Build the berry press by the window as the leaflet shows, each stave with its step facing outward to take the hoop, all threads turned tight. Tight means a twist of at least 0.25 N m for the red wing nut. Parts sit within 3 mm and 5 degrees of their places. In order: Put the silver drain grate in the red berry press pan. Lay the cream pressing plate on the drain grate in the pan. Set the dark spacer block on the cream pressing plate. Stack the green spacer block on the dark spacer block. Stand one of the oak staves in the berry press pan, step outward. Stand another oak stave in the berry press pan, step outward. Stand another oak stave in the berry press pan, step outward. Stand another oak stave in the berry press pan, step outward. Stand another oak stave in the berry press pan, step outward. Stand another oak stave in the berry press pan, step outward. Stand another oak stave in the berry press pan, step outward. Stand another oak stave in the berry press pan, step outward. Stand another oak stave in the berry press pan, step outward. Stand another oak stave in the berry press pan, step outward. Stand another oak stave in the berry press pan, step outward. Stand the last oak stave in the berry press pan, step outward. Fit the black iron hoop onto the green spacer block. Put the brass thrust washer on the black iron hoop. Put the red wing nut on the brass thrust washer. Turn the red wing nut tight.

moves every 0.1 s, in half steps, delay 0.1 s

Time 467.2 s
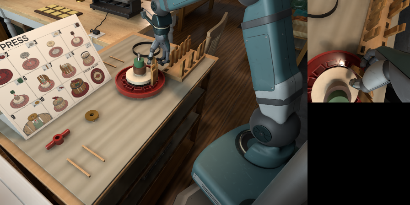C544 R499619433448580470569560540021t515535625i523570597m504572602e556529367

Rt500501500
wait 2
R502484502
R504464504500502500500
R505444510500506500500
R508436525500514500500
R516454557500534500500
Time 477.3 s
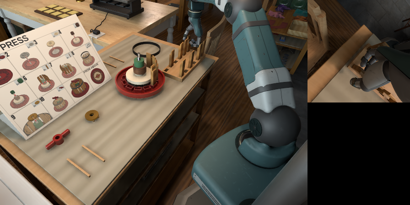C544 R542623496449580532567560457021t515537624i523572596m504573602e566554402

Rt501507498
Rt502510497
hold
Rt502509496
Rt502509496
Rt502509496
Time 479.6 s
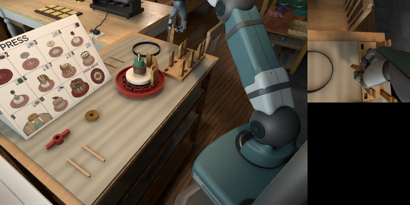C544 R514603480443580480574560530005t519554617i523573596m504575601e555550395

R409500435500408498500
R411502431502408500500
R415504423502410500500
R430508415502418500500
R445516408502428500500
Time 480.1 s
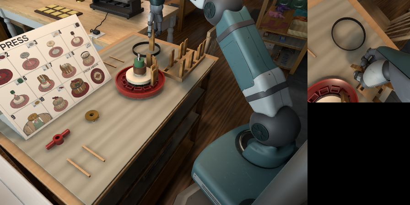C544 R494604462473581447534559573005t519554617i523573596m504575601e547549391

R467526407502444500500
R484534419502460500500
R496536452500478500500
R499534482
R500522498
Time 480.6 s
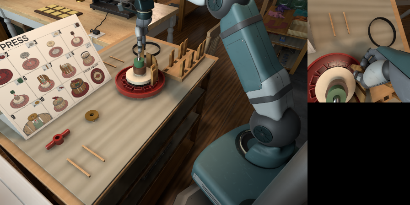C544 R486612441499582442497558581005t519554617i523573596m504575601e545540379

hold
hold
hold
R502504498
R502510496
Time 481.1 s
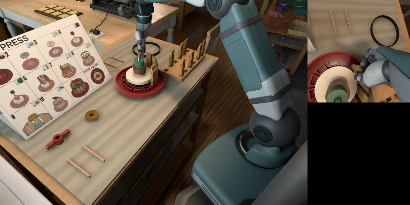C544 R486614441499581442498558581005t519554617i523573596m504575601e545540379

R502514498
R500516500
R500518500
R500518500
R500512500
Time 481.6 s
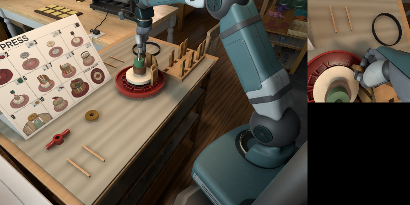C544 R487618441499581442498558581005t519554617i523573596m504575601e545540379

hold
hold
Rt499491504i500499500m500499500
Rm500499500
Rt500491504i500501500m500501500
Rt499491504i500501500m500501500
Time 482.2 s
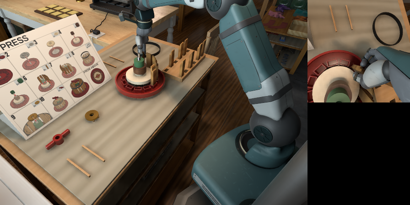C544 R487619441499581442498558581009t518549620i523572596m504574601e545540379

Rt498491503
Rt497492502
Rt498495501
hold
hold
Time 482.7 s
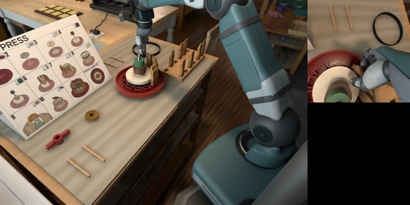C544 R487619441499581442498558581022t515537624i523573596m504575601e545540379

R502484502
R502466506
R509446509500496500500t500501500
R519436513500488500500
R548452532500472498500
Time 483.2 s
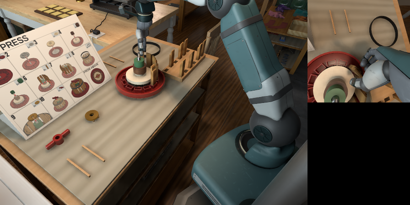C544 R489609443501582442495558581022t515537624i523573596m504575601e546539379

R575476550498456498500
R590494561498448498500
R592498561498444498500
R592500559500444498500
R592502557498446498500
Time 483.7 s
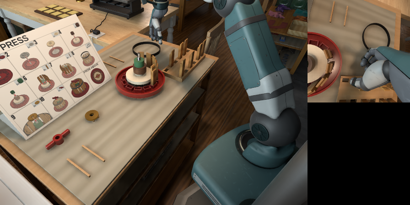C544 R512606457528581449461559571022t515537624i523573596m504575601e553542387

R592502557498446498500
R588506557498446498500
R582522552500448500500
R571544543500456500500
R544560525498474500500
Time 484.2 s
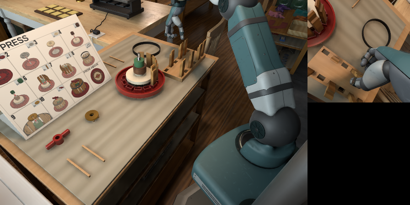C544 R533609471548580464436560548022t515537624i523573596m504575601e558547394

R517568509
R502558498
R502540496
R502520498
hold
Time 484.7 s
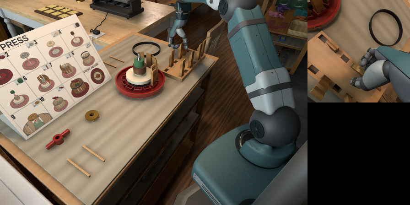C544 R537623473551580467433560543022t515537624i523573596m504575601e560550397

hold
hold
Rt501509497
Rt501510497
Rt501510497
Rt502509496
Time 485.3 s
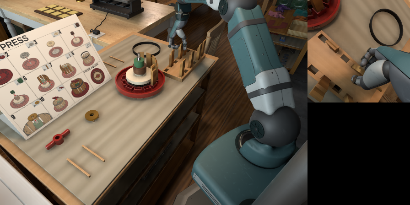C544 R537623473551580467433560543014t516545622i523573596m504575601e559550397

Rt502509496
Rt502509496
Rt502509495
Rt502509495
Rm500499500
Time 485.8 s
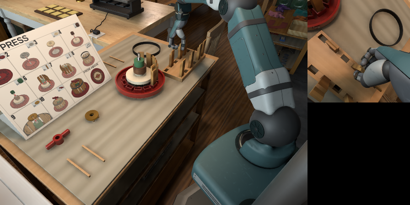C544 R537623473551580467433560543005t519555618i523574596m504576601e559550397

Ri500499500
Rt502507496
hold
R500496500
R500480500
R492462499
R460452501500506500500
R422452502500514500500
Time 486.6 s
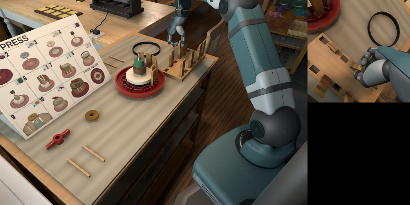C544 R536618473551580467433560543005t519555618i523574596m504575601e559549397

R396458498500518500500
R388466490502520500500
R388476476502520500500
R391486462500522500500
R396494444500522500500
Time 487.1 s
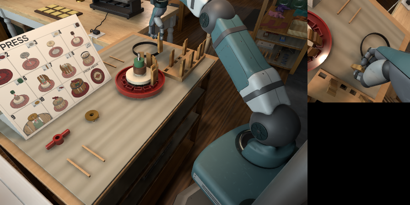C544 R505608468543580459442560556005t519555618i523574596m504575601e545561399

R405498433500522500500
R416498419502522500500
R426502410502522502500
R441504405500520500500
R452510412500516500500
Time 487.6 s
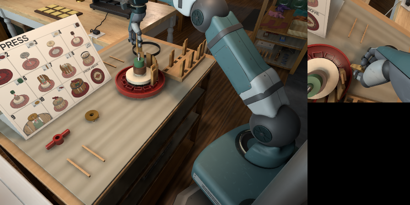C544 R485609449535581452452559565005t519555618i523574596m504575601e539553389

R472522446500510500500
R490530477
R498524498
hold
hold
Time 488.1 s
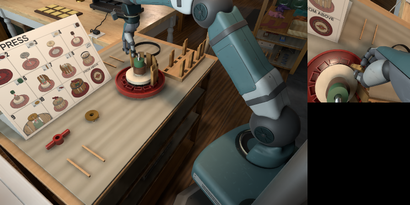C544 R480614439532580450457559568005t519555618i523574596m504575601e538547382

hold
R502504502500502500500
R502508504500504500500
R500514504
R500516502
R500518500
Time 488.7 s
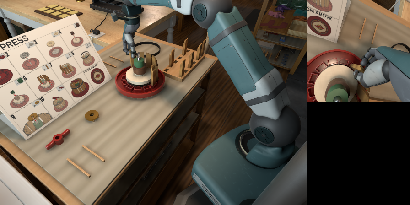C544 R480615440531580449458559568005t519555618i523574596m504575601e538547382

R500518500
R500512500
hold
hold
Rt498491504i500499500m500499500
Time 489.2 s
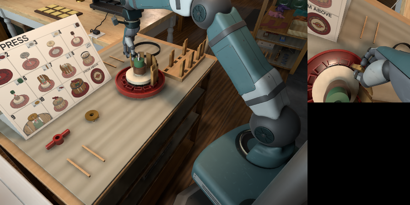C544 R480619440531581449458559568005t519555618i523574596m504575601e537548382

Ri500499500m500499500
Rt497491504i500501500m500501500
Rt498491503i500501500m500501500
Rt498491503
hold
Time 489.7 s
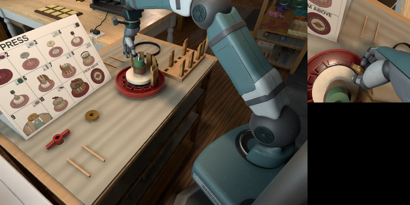C544 R480619440531580449458559568016t516544622i523574596m504576601e537548382

hold
hold
hold
R500482500
R502460502
R515438511500496500500
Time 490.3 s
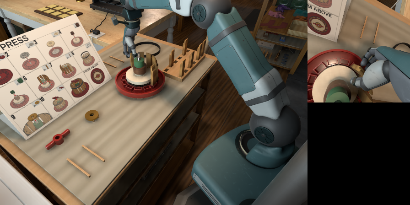C544 R480618440531580449458559568022t515538624i523574596m504576601e538547382

R532426522500492500500
R557430538500488500500
R576446552500484500500
R590468561500482500500
R596486563498480498500
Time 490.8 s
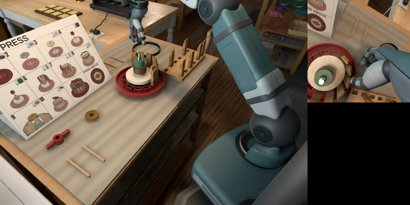C544 R491601447535581453452559565022t515538624i523574596m504576601e543546384

R596496563498478498500
R595500565500478500500
R595500565500480500500
R598502563500480500500
R598512563498480500500
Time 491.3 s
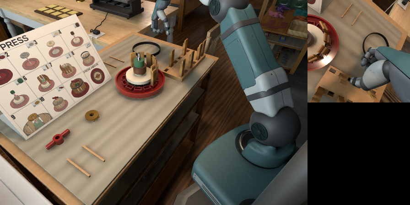C544 R519599466545580460440560554022t515538624i523574596m504576601e554550395

R594524561500480500500
R580550554500482500500
R567572545500484500500
R546582530500490500500
R529578518500494500500
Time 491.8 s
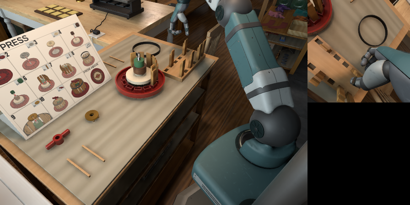C544 R539609479550580467433560544022t515538624i523574596m504576601e560556402

R514558505
R508542501
R502520498
hold
hold
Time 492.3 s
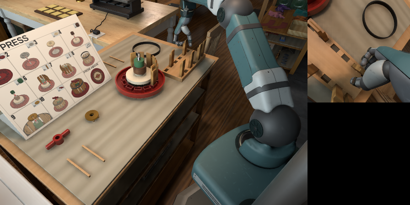C544 R544623482551580468432560542022t515538624i523574596m504576601e562558404

hold
Rt501508498
Rt501510497
Rt501510497
Rt502509496
Rt502509496
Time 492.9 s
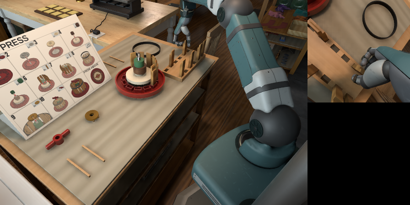C544 R543623482551580468432560542012t517548621i523574596m504576601e561557403

Rt502509496
Rt502509495
Rt502509495
hold
Rt502508495
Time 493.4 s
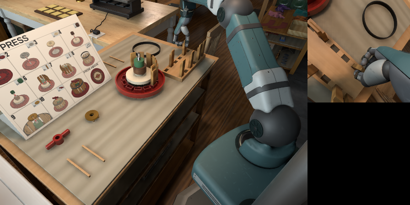C544 R543623482551580468432560542005t519556617i523575595m504577601e561557403

Rt502508495
hold
R500498500
R500484500
R494468496502500500500
R470460476508500503500
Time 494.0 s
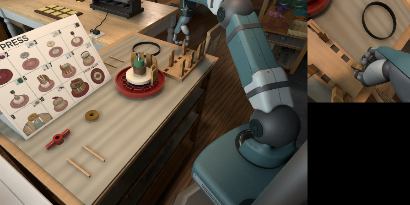C544 R543621482551580469432560542005t519557617i523575595m504577601e561557403

R441462453514498505500
R420466438519498507500
R413476435521498510500
R408482437517498509500
R404484441511498509500
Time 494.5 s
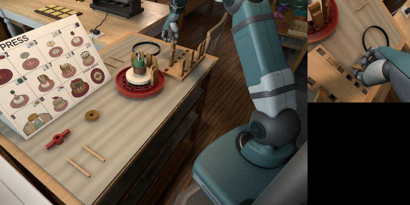C544 R526613469546587482428549549005t519557617i523576595m504577601e559541388

R398488446508498507500
R393490454502496506500
R391494462496496502500
R390498468492498499500
R388500470488498495500
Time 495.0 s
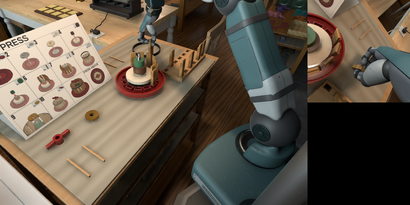C544 R496610456543589484425545548005t519557617i523576595m504577601e547541382

R390500466486498493500
R399500450485498491500
R419496434485498489500
R458496421489498489500
R492502419491498491500
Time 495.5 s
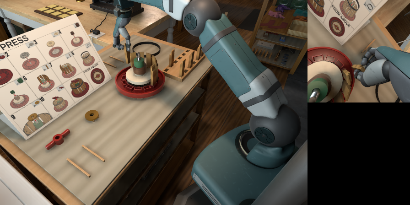C544 R474610444550583475427556540005t519557617i523576595m504577601e533554385

R508514444
R504526478498500498500
R500524498
hold
hold
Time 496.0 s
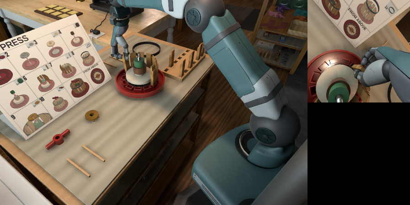C544 R474614434553580472429560538005t519557617i523576595m504577601e533549379

hold
R496504500500498500500
R494506498
R494512498
R500516500
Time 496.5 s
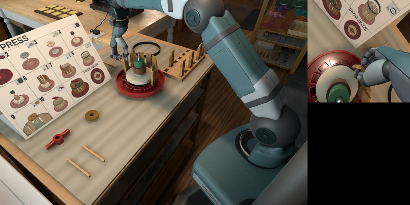C544 R474615434553580473429560537005t519557617i523576595m504577601e532549379

R502520502
R504518504
R502512502
hold
hold
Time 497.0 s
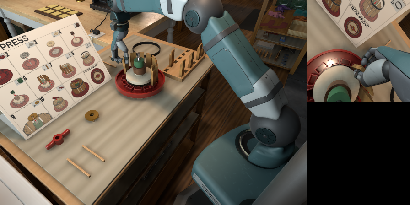C544 R474618434553580473429560537005t519557617i523575595m504577601e532550380

Rt498491504i500499500m500499500
Rm500499500
Rt498491504i500501500m500501500
Rt498491504i500501500m500501500
Rt498491503
Rt498492502
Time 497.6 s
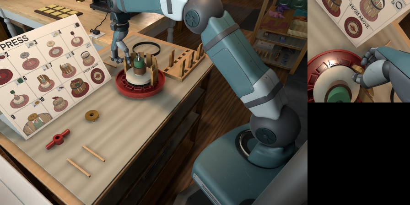C544 R474619434553580473429560537016t517545622i523576595m504577601e532550380

hold
hold
hold
R500480500
R502458502
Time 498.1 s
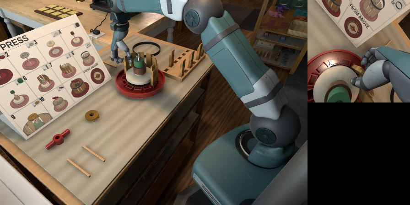C544 R474618434553580473429560537023t516539624i523576595m504577601e532550380

R516432507
R537418515500502500500
R568428527500504500500
R595452539498504500500
R611476544498504498500
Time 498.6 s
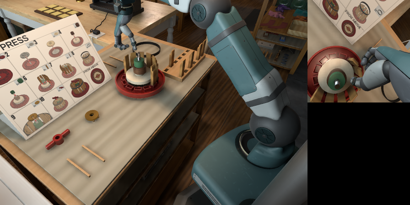C544 R481602437552581472429559538023t516539624i523576595m504577601e537545379

R617490547498506500500
R617502545500506500500
R613516545500506500500
R599542540
R584568534498504500500
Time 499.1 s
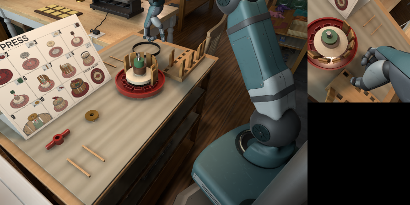C544 R511601449551580469431560542023t516539624i523576595m504577601e552537380

R556584524
R533586513
R516568503
R508544499
R502522498
